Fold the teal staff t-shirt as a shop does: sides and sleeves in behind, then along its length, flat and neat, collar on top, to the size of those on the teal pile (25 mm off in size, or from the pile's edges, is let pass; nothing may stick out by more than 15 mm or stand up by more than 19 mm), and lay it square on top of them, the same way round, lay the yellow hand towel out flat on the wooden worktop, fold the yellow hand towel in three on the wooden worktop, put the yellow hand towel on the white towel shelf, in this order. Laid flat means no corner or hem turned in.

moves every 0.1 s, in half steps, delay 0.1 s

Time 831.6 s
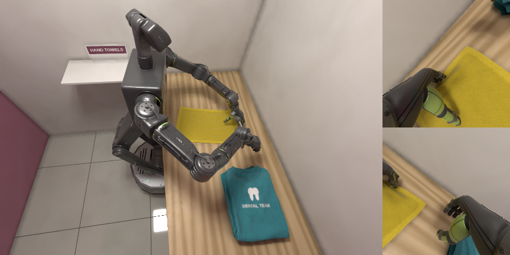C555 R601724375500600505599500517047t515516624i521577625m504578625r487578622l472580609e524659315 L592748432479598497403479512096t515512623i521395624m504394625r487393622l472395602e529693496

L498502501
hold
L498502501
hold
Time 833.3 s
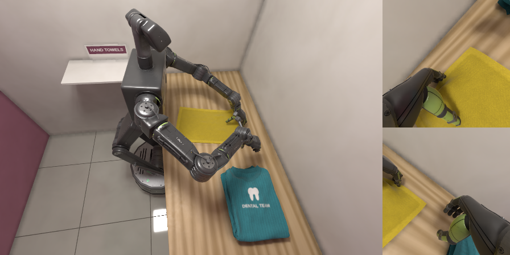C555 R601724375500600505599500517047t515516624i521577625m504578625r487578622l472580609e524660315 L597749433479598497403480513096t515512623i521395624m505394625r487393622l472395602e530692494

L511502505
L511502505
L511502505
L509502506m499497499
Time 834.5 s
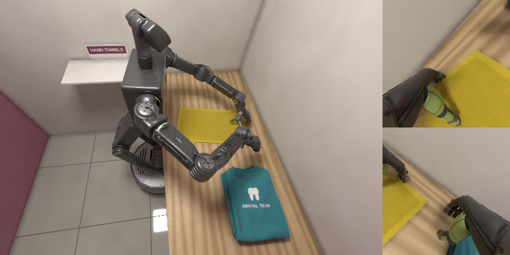C555 R601724375500600505599500517047t515516624i521577625m504578625r487578622l472580609e524660315 L604749435479598497403480513096t515512623i521395624m504393625r487393622l472395602e532689489

L498488504m499498501
L496476505t500490502i500505501m500506501r500506500l500504502
L498468508500500500500i500511501m500513500r500512500l500509505
L497464514499502498500
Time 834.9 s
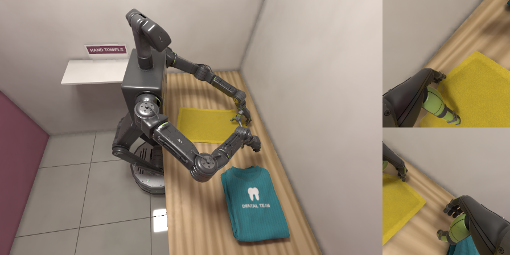C555 R601724375499600505599500517047t515516624i521577625m504578625r487578622l472580609e524660315 L604745435479598497403480512091t515505624i521401626m504398626r487399622l472399604e532688491

L494464531501504497500t500495500i500503499m500504499r500504500
L493468551499508496500i500500499m500502500r500501500
L495474567499508496500t500492501i500502501m500503501
L494478577499508496500t500501500i500501500m500501500r500501500
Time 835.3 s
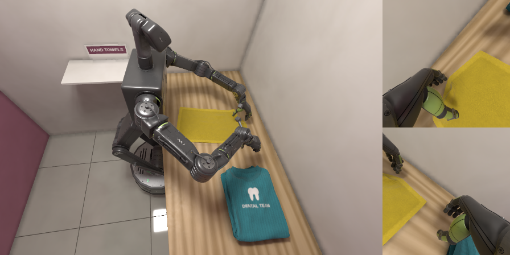C555 R601724375500600505599500517047t515516624i521577625m504578625r487578622l472580609e524659315 L604738447483598498403483518077t515498625i521406626m504406626r487404622l472404607e530687501

L494482579499508496500t500501500m500501500
L494488577499510496500t500498499i500503499m500505499r500505500l501504502
L496494573498512497500t500499500i500499500m500501500r500506500
L499498569498516497500t500489501i500506501m500504500r500506500l500505502e480488545
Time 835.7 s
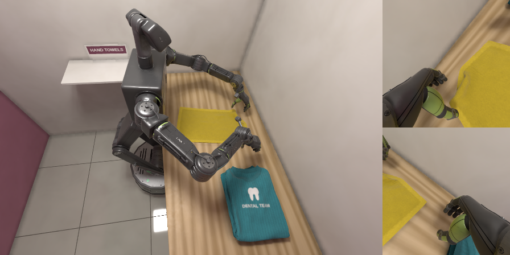C555 R601724376500600505599500517047t515516624i521577625m504578625r487578622l472580609e524659315 L603736462485599499404486524074t515497625i521408625m504409625r488409622l473407608e525686514

L501498569499518496500t500497500i500505500m500505500l500506501
L503496568499518496500t500498499m500505500r500505500
L502498559498516497500m500505500
L503498551498512497500t500498499i500503500m500503500
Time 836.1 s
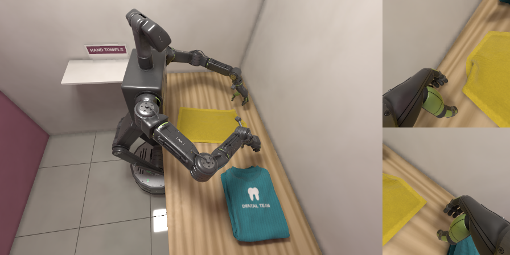C555 R601724376500600505599500517047t515516624i521577625m504578625r487578622l472580609e524660315 L605736478489599499408490538066t515494624i521413625m504414625r488415622l473414609e521684522

L502498538501510497500t500490500i500506500m500503500
L501498526501506497500t501473497i500515499m500507499
L499498513t500492500i500504500m500503500
L498498504500502500500t500507500i500496500m500499500
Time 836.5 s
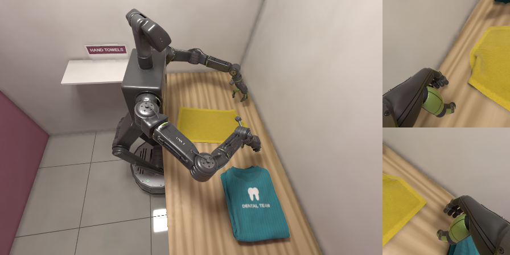C555 R601724376500600505599500517047t515516624i521577625m504578625r487578622l472580609e524660315 L605736482490600499410491542039t516476623i521424625m504419625r488415622l473413609e519683524

Lt499515501
L499496498500500500500
hold
hold
L495496493500494500500t500511500i500489500m500489500r500489500l500493499
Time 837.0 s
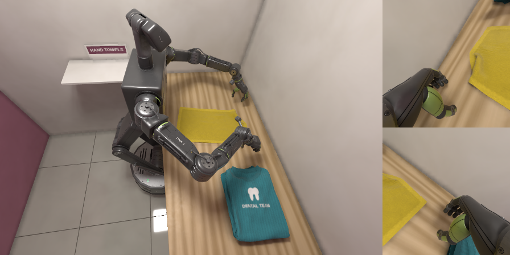C555 R601724376500600505599500517047t515516624i521577625m504578625r487578622l472580609e524660315 L605736482490599499410491542059t515490624i521416625m504416625r488415622l473413609e519683524

L495492486501490502500t500522499i500479499m500478500r500481500l500485495
L493490478499484503500l500486495
L491486470499480503500r500490499l500491495
L491488462501474504500r500495499l500494497
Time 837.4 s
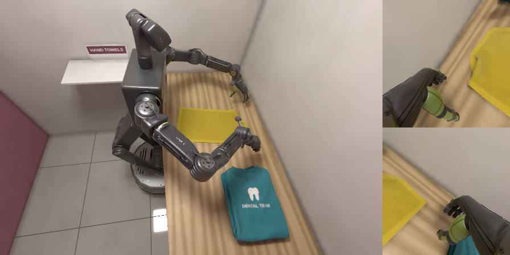C555 R601724376500600505599500517047t515516624i521577625m504578625r487578622l472580609e524660315 L604735478488599498406489532096t515512623i521395624m504395625r488397622l473400604e520684523

L491488455501470504500i500499500
L490492454501468504500l499496498
L490494454501468504500
L493496454501470504500
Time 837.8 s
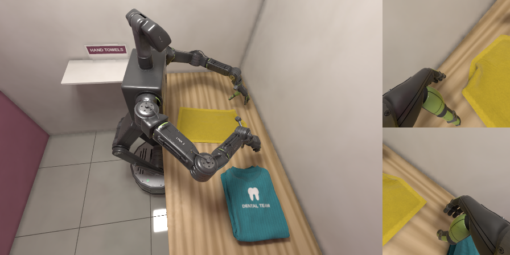C555 R601724376500600505599500517047t515516624i521577625m504578625r487578622l472580609e524660315 L603733469485599496402486511096t515512623i521395624m504394625r487394621l472396603e523685518

L493496451501470504500
L493498451501470504500e524500457
L496500447499470506500
L497506442498472504500
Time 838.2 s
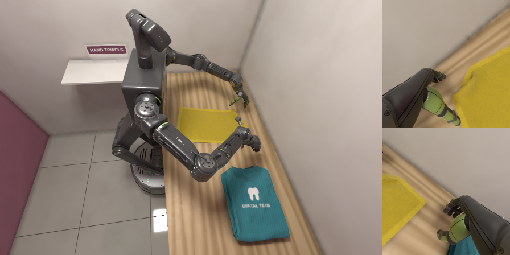C555 R601723376500600505599500517047t515516624i521577625m504578625r487578622l472580609e524659315 L602733457482598492403481486096t515512623i521395625m504394625r487394621l472396602e528686509

L496510437498472504500
L495516440498472504500
L498518443499472503500
L496524452501472504500
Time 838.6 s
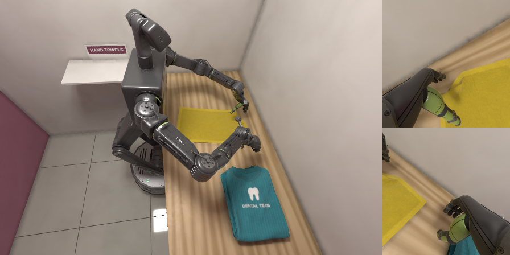C555 R601724375500600505599500517047t515516624i521577625m504578625r487578622l472580609e524659315 L601736445482597487408479468096t515512623i521395625m504394625r487394621l472396602e531688496

L497526463498474504500
L497528478498482504500
L496528491498490501500
L496524498
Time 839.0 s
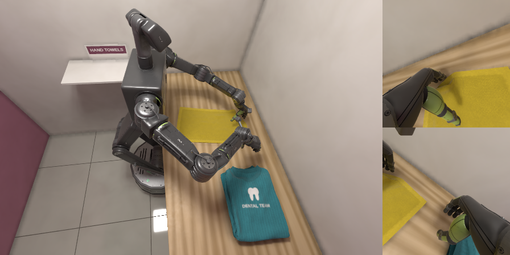C555 R601724375500600505599500517047t515516624i521577625m504578625r487578622l472580609e524659315 L601742437481597484415475454096t515512623i521395625m504394625r487394621l472396602e532690487

L497520502
L498510501
hold
hold
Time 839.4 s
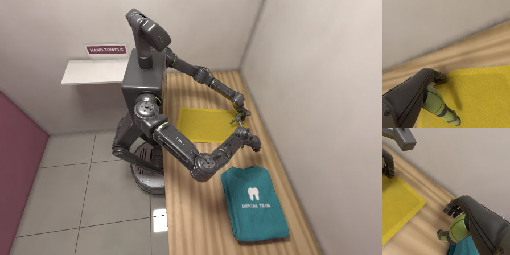C555 R601724375500600505599500517047t515516624i521577625m504578625r487578622l472580609e524659315 L601746437481597483415476453096t515512623i521395625m504394625r487394621l472396602e531691487

hold
L497498502
L497500502
hold
L498502501
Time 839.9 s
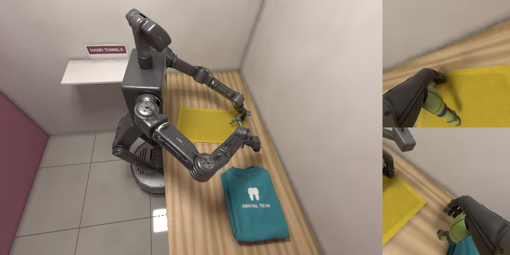C555 R601724375500600505599500517047t515516624i521577625m504578625r487578622l472580609e524659315 L601747437481597483415476453096t515512623i521395625m504394625r487394621l472396602e531692487

L498502501
L497502502
L497502502
hold
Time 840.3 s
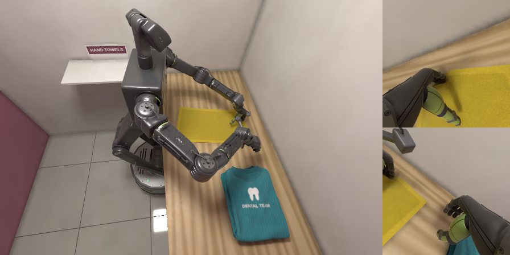C555 R601724375500600505599500517047t515516624i521577625m504578625r487578622l472580609e524659315 L601748437481597483415476453096t515512623i521395625m504394625r487394621l472396602e531692486

L498502501
L498502501
L497502502
L497502502
